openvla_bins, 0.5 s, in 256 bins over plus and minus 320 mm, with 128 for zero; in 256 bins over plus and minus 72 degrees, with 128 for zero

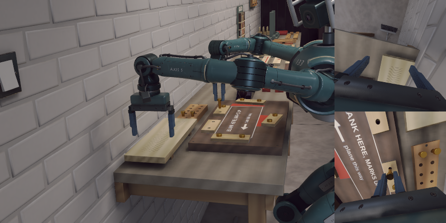R 218 -57 1731, 7 96 26, -95 -2 32, 19. L -44 63 1274, 7 96 28, -95 -2 31, 110. Base. Camera 523, -6 -96 -27

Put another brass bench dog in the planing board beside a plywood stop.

129 133 129 130 128 128 22 128 128 128 128 128 128 255 128 128 128
